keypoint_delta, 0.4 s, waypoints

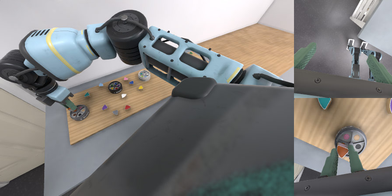R -343 378 225, 0 100 0, 95 0 -30, 23. L -386 252 -141, 1 100 0, 70 0 72, 110. Base. Head -46 54. Camera 1250, 0 81 58, 100 0 0

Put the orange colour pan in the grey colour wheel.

R500512500504500499495500501 L500500500 B500500500
